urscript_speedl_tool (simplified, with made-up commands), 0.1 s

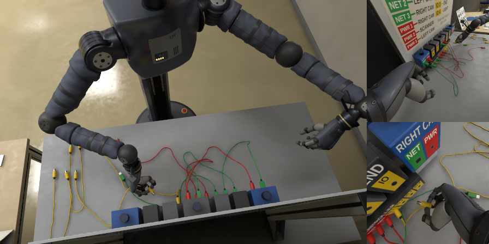R -126 1023 143, 71 68 -17, -65 54 -53, 3, tips 17 33 106, 19 58 108, 6 45 63, -10 43 56, -22 42 51. L 443 812 301, -40 88 23, 49 0 87, 16, tips 15 -25 125, 15 -69 125, 6 -43 74, -10 -40 66, -21 -39 60. Base. Camera 1108, 1 91 41, 100 -1 0

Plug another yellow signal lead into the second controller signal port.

right: speedl(in_tool([0.014, -0.034, 0.061, -0.34, 0.24, 0.62]), a=5)
right: rq_move(255)
right: set_thumb([0.000, 0.000, 0.000])
right: set_index([0.000, 0.000, 0.000])
right: set_middle([0.000, 0.000, 0.000])
right: set_ring([0.000, 0.000, 0.000])
right: set_little([0.000, 0.000, 0.000])
left: speedl(in_tool([0.000, 0.000, 0.000, 0.00, 0.00, 0.00]), a=5)
left: rq_move(213)
left: set_thumb([0.000, 0.000, 0.000])
left: set_index([0.000, 0.000, 0.000])
left: set_middle([0.000, 0.000, 0.000])
left: set_ring([0.000, 0.000, 0.000])
left: set_little([0.000, 0.000, 0.000])
set_base([0.000, 0.000, 0.00])
